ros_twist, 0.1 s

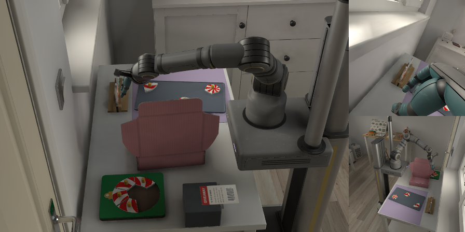R 542 -40 256, 43 0 -90, 0 -100 0, 14, tips 13 21 105, 13 58 105, 5 37 62. Base. Camera 439 1242 1200, -4 -77 -64, -100 6 -1

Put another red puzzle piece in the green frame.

twist: {linear: {x: -0.099, y: -0.174, z: -0.118}, angular: {x: 0.00, y: -0.03, z: 0.62}}
gripper: {position: 0.014}
thumb: {thumb_x: 0.000, thumb_y: 0.000, thumb_z: 0.000}
index: {index_x: 0.000, index_y: 0.000, index_z: 0.000}
middle: {middle_x: 0.000, middle_y: 0.000, middle_z: 0.000}
cmd_vel: {linear: {x: 0.000, y: 0.000}, angular: {z: 0.00}}
